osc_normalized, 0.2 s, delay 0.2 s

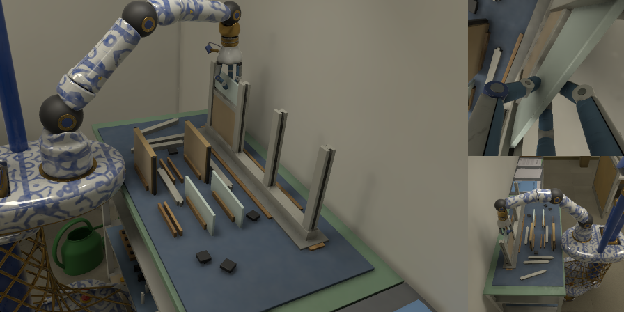R 636 111 258, 10 0 -99, 99 -2 10, 1, tips 0 -15 145, 6 2 145, -4 2 146. Base. Camera -43 -1129 818, 43 74 -51, 89 -46 9

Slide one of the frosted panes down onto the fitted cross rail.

[0.003, 0.001, -0.004, 0.000, 0.000, 0.000, 0.49, 0.000, -0.021, 0.020, 0.021, 0.012, 0.035, -0.018, 0.013, 0.034, 0.000, 0.000, 0.000]
